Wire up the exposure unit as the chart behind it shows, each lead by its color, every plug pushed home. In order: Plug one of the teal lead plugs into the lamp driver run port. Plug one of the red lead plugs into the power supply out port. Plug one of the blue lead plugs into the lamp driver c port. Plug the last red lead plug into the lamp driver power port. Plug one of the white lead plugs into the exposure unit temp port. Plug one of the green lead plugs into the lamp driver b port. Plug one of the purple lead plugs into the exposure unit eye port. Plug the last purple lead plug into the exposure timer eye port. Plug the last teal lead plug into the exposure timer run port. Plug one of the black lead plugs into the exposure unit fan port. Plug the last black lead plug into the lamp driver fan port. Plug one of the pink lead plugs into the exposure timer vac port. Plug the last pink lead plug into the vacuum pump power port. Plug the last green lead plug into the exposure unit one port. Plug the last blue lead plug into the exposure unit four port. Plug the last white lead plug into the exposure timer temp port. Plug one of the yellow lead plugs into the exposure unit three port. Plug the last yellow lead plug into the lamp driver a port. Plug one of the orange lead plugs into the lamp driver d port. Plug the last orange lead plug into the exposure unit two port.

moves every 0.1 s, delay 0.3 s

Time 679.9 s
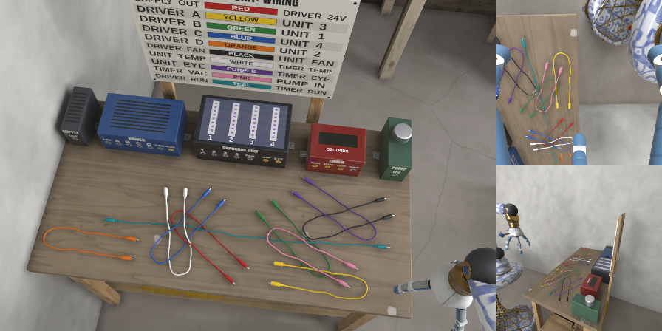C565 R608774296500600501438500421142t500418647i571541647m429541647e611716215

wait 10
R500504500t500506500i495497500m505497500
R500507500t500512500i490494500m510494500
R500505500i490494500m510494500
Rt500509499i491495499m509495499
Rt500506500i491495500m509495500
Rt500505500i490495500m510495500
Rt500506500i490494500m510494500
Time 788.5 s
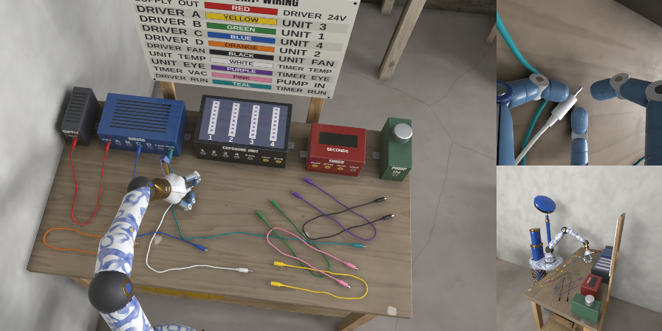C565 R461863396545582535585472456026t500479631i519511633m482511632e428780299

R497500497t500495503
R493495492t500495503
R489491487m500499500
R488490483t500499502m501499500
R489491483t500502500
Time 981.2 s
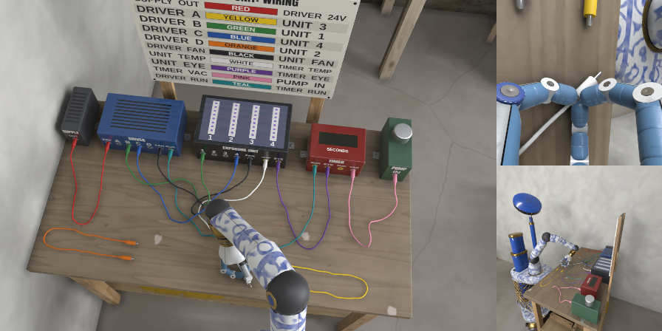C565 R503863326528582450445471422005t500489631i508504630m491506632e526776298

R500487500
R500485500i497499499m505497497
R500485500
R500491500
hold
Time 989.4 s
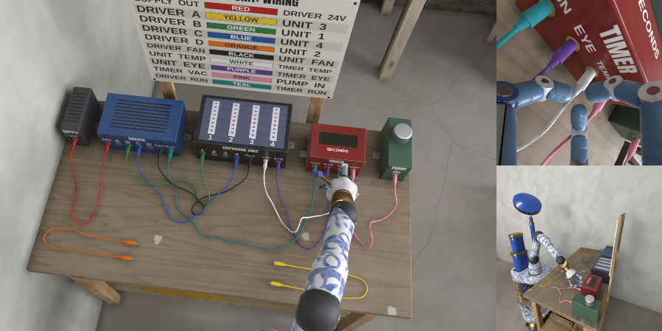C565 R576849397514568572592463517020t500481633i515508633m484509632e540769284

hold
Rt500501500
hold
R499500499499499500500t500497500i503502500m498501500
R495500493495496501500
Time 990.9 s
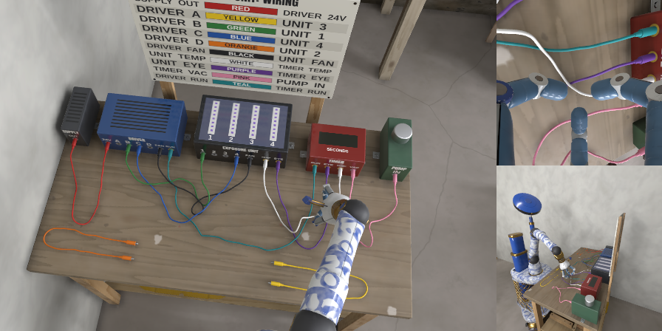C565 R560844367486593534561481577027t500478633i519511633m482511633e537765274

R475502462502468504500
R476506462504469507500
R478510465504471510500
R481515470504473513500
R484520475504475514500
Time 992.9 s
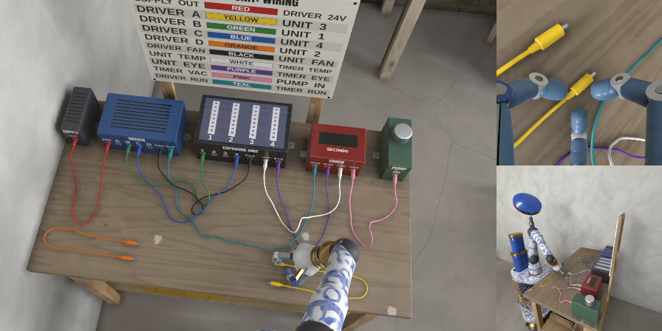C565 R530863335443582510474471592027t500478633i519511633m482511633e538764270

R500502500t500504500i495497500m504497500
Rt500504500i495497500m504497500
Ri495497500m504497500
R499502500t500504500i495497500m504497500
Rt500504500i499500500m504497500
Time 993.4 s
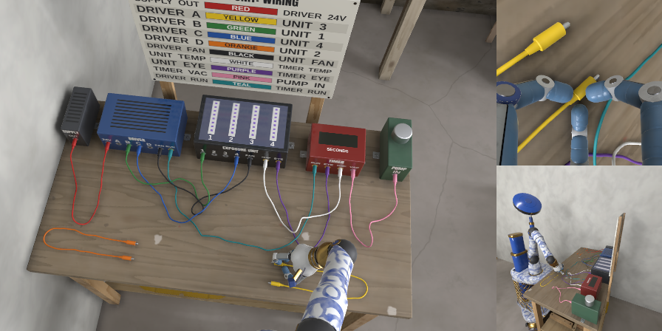C565 R530864335444582510475471592014t500485633i513507633m487508633e538764271

Rt500499500m504497500
R500502500t500501499i498499499m501499499
Rt500503498i495497497m503498497
R500499499t500504498m504497496
R500496500i494496497
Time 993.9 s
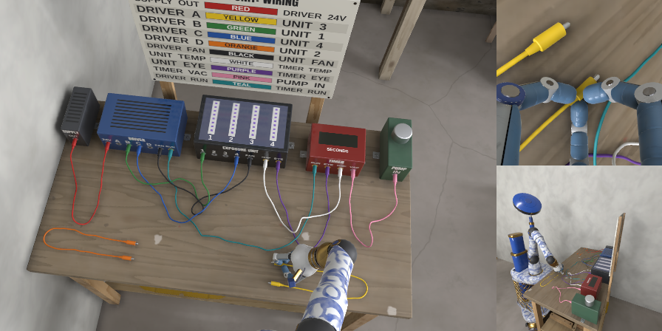C565 R530864335444582510475471592008t500488633i511507633m491506633e538764271

R500493500m505497497
R500490500t500504497i498499499m505496496
R500488500i499500500
R500487500t500504497
R500486500t500504498i498499499
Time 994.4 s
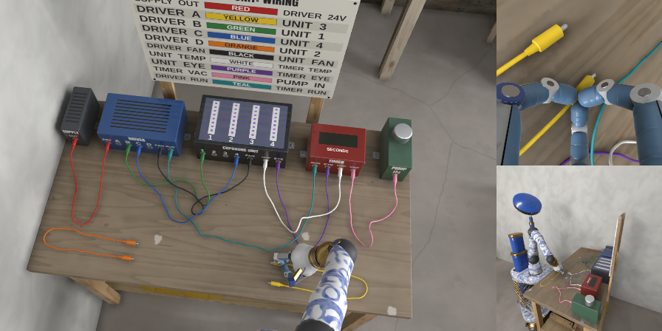C565 R530861335444582510475471592003t500489632i506503630m492506632e537763269

R500485500
R500491500
R500497500
hold
hold
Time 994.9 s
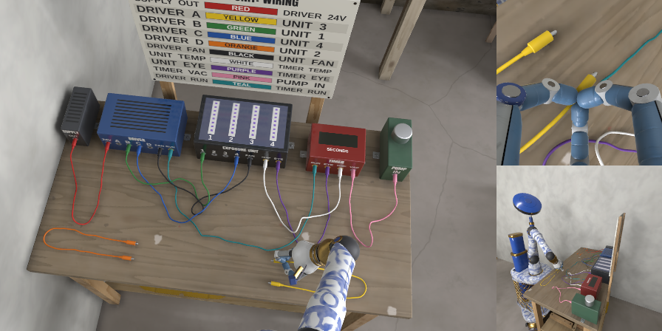C565 R530855335444582510475471592002t500490632i506503630m492506632e536762266

R495490507499504497500t500504498i497498499m506495496
R489480514498510493500t500505497i496498498m507495495
R484472519497517490500t500506496m508495494
R480467525496523488500i496498497
R475469532495526488500m508494494
R470475538495528490500t500507496i495497497m509494493
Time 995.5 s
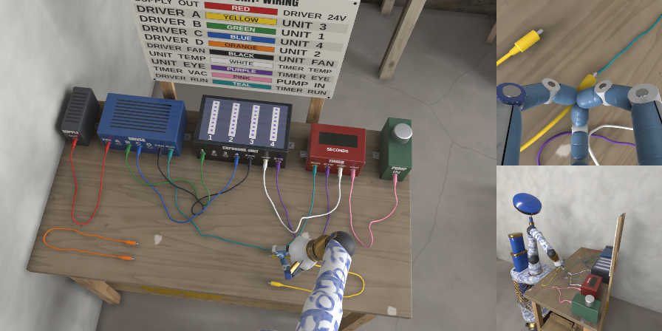C565 R527849339451586513483475595002t500490633i505503630m492506633e532761261

R466486544496531493500t500508495i494496496m510493492
R464496547498532496500i493496495m511492491
R463503548501532500500t500509494
R464507547504531502500i492496495
R466511544508530503500
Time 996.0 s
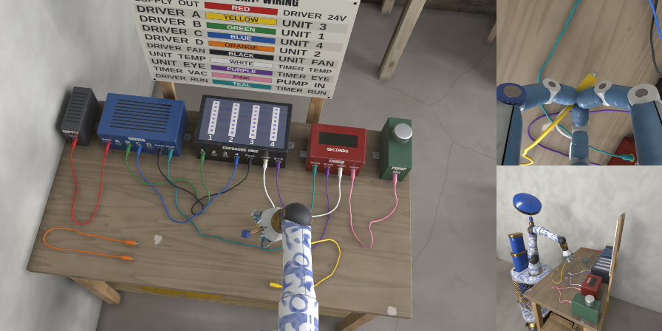C565 R512836360478595523530484594001t500490633i505503630m492506633e528763268

R468515542513530504500
R471520538517528503500
R474523534519526502500
R479524531521523501500
R485522530521519499500
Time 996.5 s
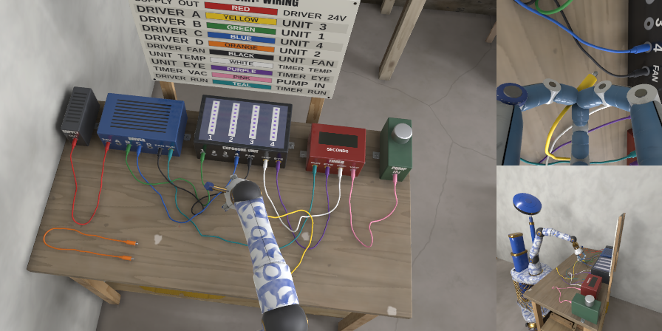C565 R493842388495588547580475555001t500490633i505503630m492506633e519768283

R492517529515512499500
R498513526508506499500
R503508516504502499500e492509511
R502503505
Rt500508495i494496496m511493492
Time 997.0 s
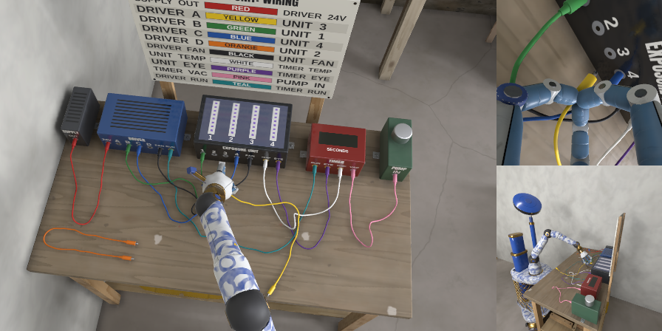C565 R486852405511571569592466521001t500490633i505503630m492506633e501776290

Rt500507496i495497497m509493493
hold
Rt500507495
R501500500
hold
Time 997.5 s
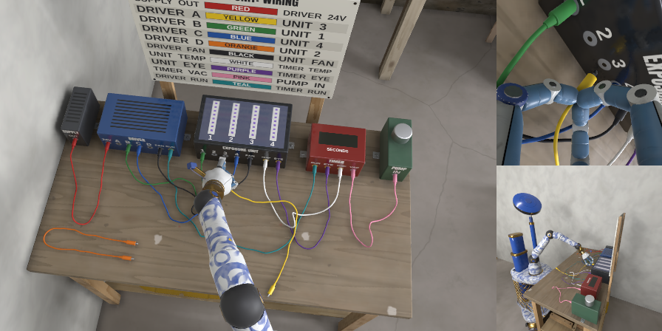C565 R486853406512570570591464520001t500490633i505503631m492506634e501777291

R501500500
R501500500
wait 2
R500497505500502500500
R499496509
R501500509500501500500
R504503506500501500500
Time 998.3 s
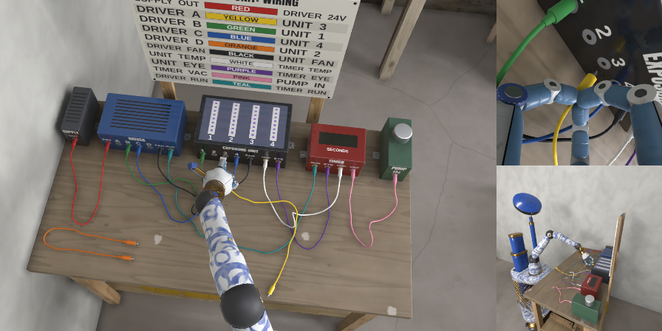C565 R487852407513570570592464519001t500490633i505503631m492506634e501777292

R503502504
R501501504
R500500504
R500499505t500508495i494496496m510493492
Rt500509494i493496495m512492491
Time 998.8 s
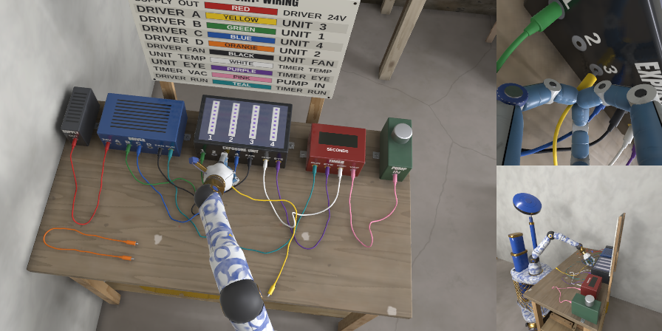C565 R487853410514570570592464518001t500490633i505503631m492506634e501779295

Rt500510493i492495493m513492489
Ri492495494m513492490
hold
hold
R502501505
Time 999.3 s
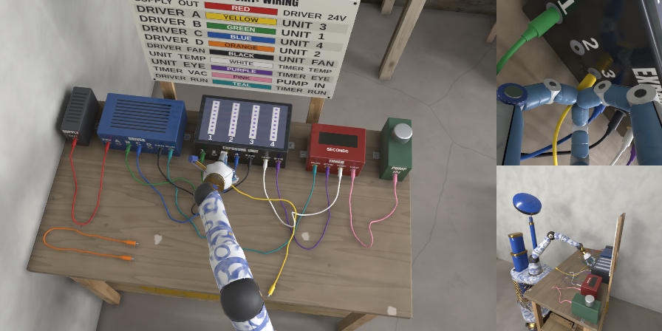C565 R487852411514570570592465518001t500490633i505503631m492506634e501780295

R502501507
R502500509
R503500510
R504501511
R503500510
hold
R502501509
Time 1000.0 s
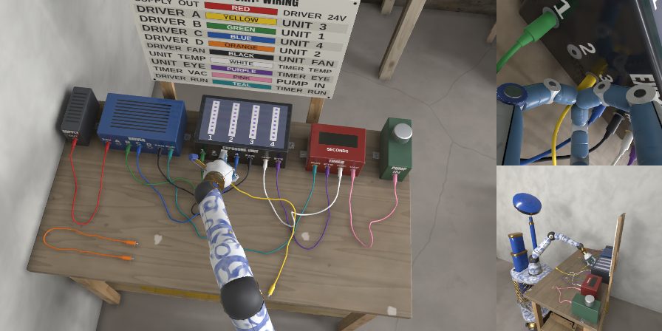C565 R487852413514571569592465518001t500490633i504503630m491506634e501781297

R502501506
R502501503t500510494m513492490
R502501501t500507496i497498497m509495493
R502501500t500500498i504502500m502499496
R501501499t500496499i509505502m496502498
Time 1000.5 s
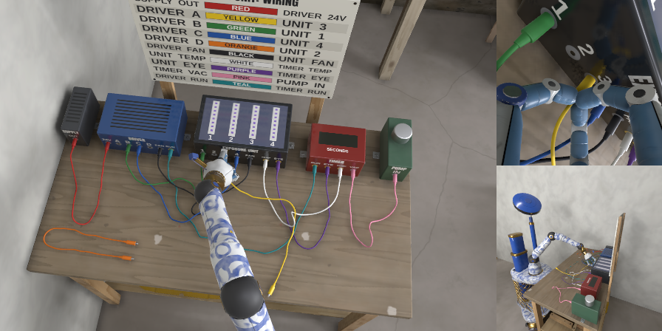C565 R487852413514570570592465518001t500490633i504502630m491505634e501781297

R501500498t500495500m495502499
R500497495t500495500i507504502m494503500
R499494493i504503502m494502502
R499489489t500496500i504503501m493504501
R498484485m494503501
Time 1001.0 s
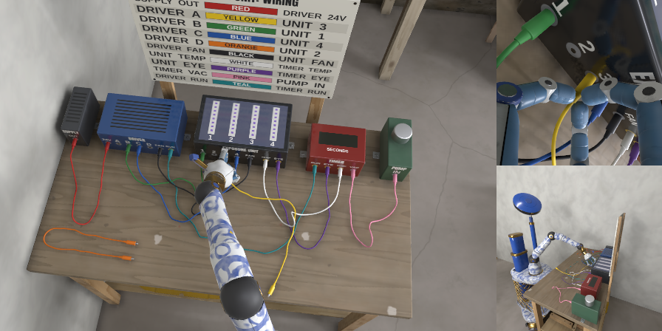C565 R487852412514570570592465517012t500485633i512507632m489507632e501780295

R496479480t500498500i502501500m498501500
R497478479m501500500
R498485486m502499500
hold
hold
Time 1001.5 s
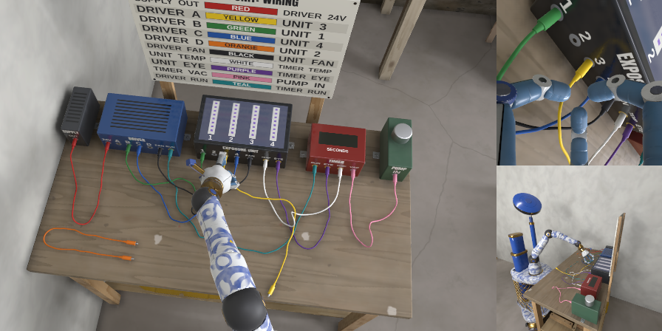C565 R486842402514570570592465518021t500482632i516509633m483510633e503773287

hold
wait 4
R499500500
hold
hold
hold
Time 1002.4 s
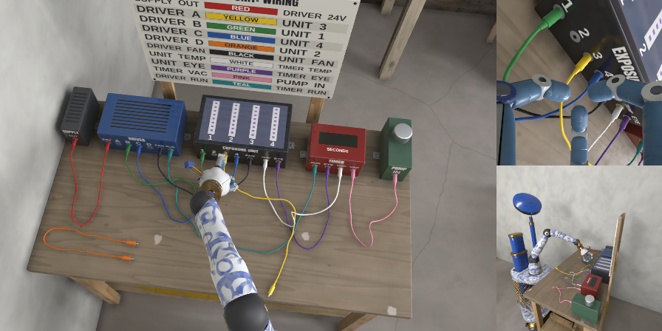C565 R485842402514570570592465517021t500481632i516509633m484509633e503773286

R507500490494497502500t500497500i503502500m497502500
R515500477488494505500
R523500466482490507500
R526501458477485508500
R529500452475483509500
R530499448476482509500
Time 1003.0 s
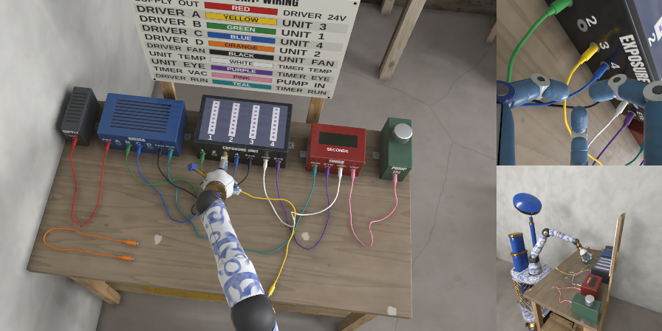C565 R490842395506579562592471527026t500479632i518510633m482511633e513769282

R530499446477481507500
R531499446478481506500
R531499446479481506500
R531500446480482506500
R531503447479482505500
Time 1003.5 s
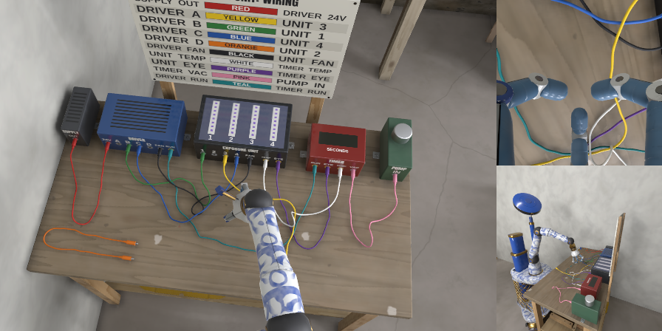C565 R506843363479596518577505564027t500478632i519511633m481511633e527764274

R530509447476481505500
R528517452474482505500
R524523458474483505500
R517527472480488503500
R509527485487493501500
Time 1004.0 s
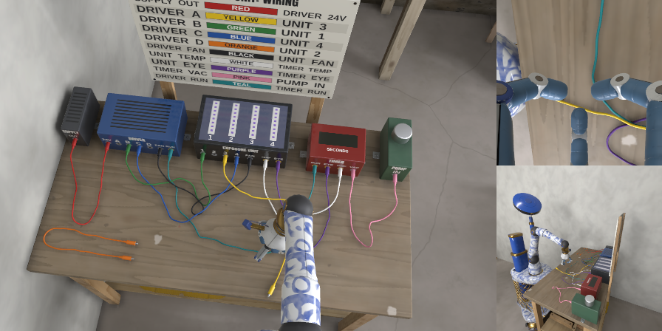C565 R521846335471593477552536577027t500478632i519511633m481511633e532764275

R504516493493496500500
R501505497
hold
R500500500
R500500500
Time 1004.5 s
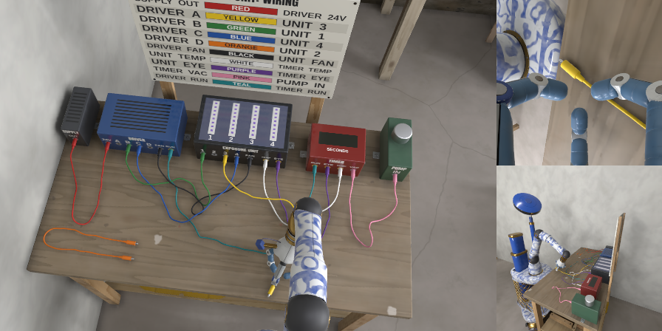C565 R527857324473582449538558572027t500479632i519511633m481511633e535769285

R497503494500499500500
R493506489500498500500
R492508488500498500500
R493509489500498500500
R496510492
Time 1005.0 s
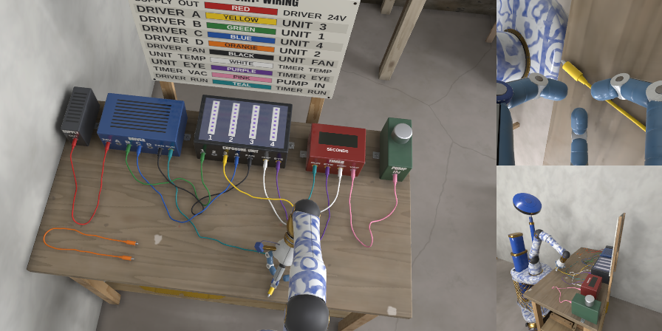C565 R526859321474582449537558573027t500478632i519511633m481511633e534768283

R498509496t500504500i498498500m502498500
R499506499t500506500i496497500m504497500
R500503499m504497500
Rt500504500i495498500m505498500
R501501500t500503500i495498500m505498500
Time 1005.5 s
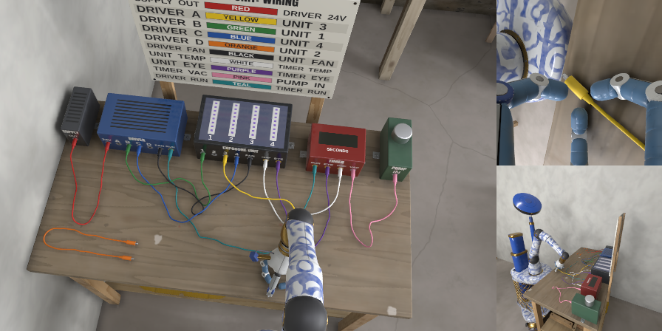C565 R523864318475582448536558574021t500483632i517509633m483509633e534768283

R500502500t500503500i495498500m505498500
Rt500504500i495498500m505497500
Rt500504500i495498500m505498500
Rt500499500i498500500m505498500
Rt500500499i498499498m503499498
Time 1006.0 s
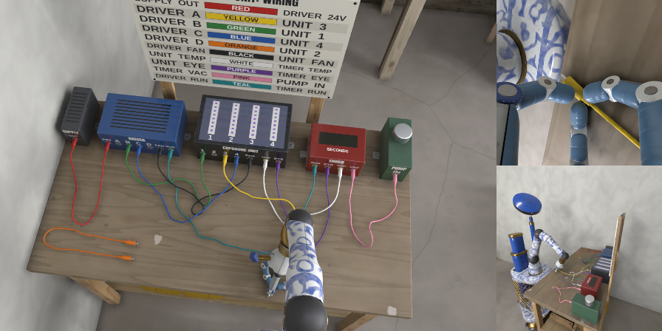C565 R523864318475582448536557574009t500487633i511505633m489506633e534768283

Rt500502498i495498495m505497495
R500498500t500504498
R500496500i494498497
R502496504i494498497m505498497
R504497508t500502499i493497496m506498496
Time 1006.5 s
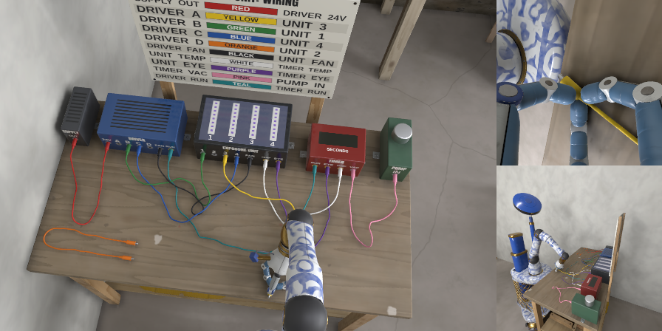C565 R523864318475582448536557574006t500488631i510505632m491505632e534768283

R505495511t500502499i493497495m507497495
R505491511t500502499i492497495
R503482507t500503499m508497495
R501477503
R500484500
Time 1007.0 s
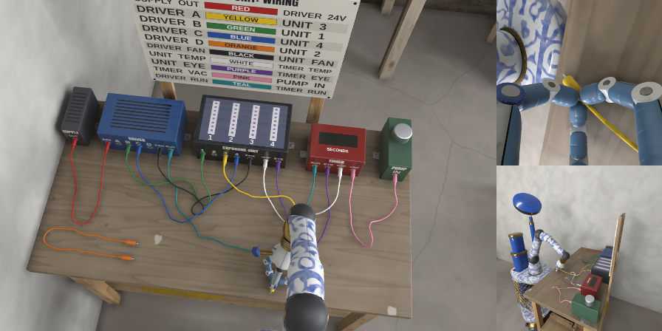C565 R526860322475582448536558573004t500490631i510504632m491504632e534769285

Rt500503499m508496495
hold
R500500500
hold
R500497500t500504498i490496493m510495493
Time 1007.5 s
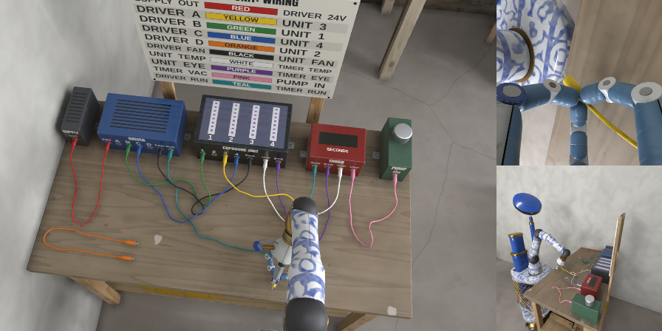C565 R526854323475582448536557574004t500491631i510504633m491504633e534768283

R500485500t500506496i488494491m511494491
R500472500m512494491
R500467500
R500469500
R500481500
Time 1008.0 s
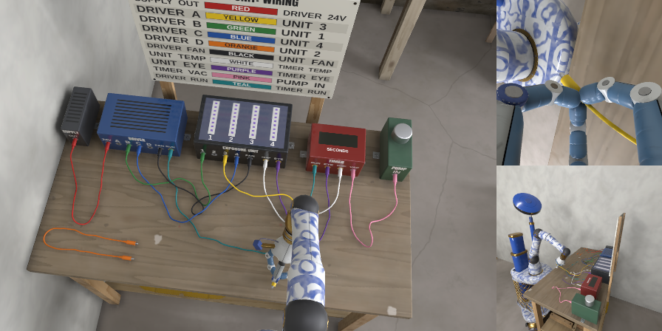C565 R526848323475582448536557574002t500493630i509503633m491503633e534767280

hold
hold
hold
hold
B500505500
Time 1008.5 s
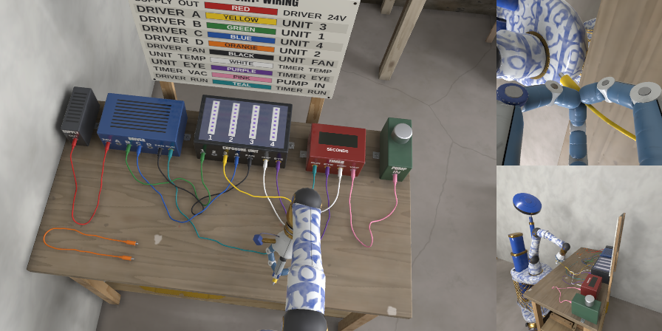C565 R526839323475582448536557574002t500493630i509503633m491503633e533766278

B500514500
B501524500
B501533500
B501540499
B502546499
B502550500
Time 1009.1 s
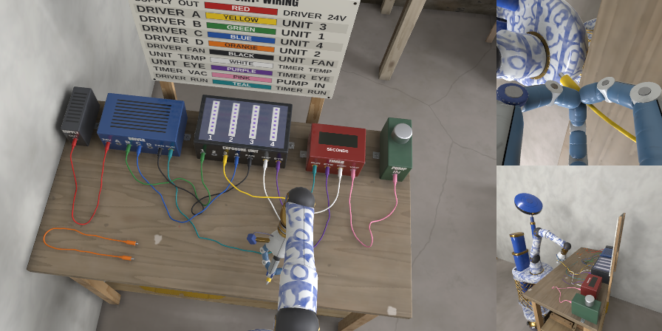C565 R516840324475582448536558573002t500493630i509503633m491503633e523766279

B501552500
B501551499
B502548499
B502543500
B501537500
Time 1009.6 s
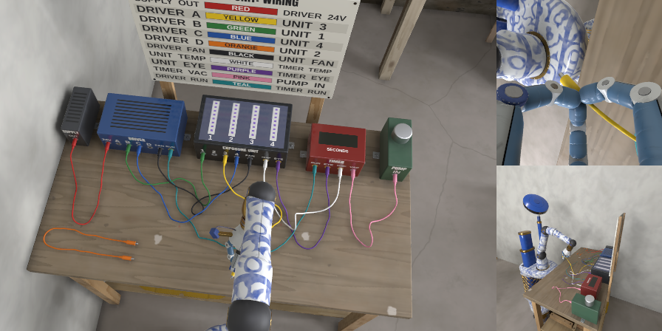C565 R492839327475582448536558573002t500493630i509503633m491503633e496766283

B500529500
R501499500 B500519500
B501509500
hold
hold
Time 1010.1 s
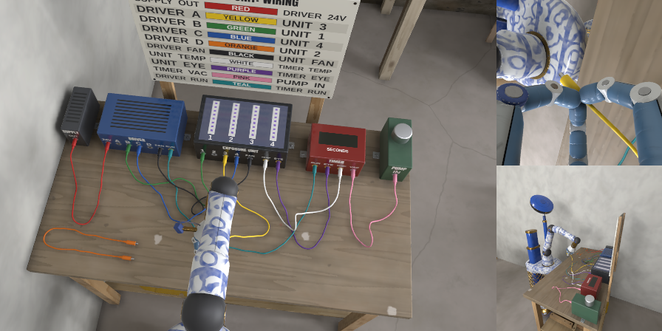C565 R472840330475582448536557573002t500493630i509503633m491503633e479766286

hold
hold
hold
R508495504502496499500
R516489509504492498500
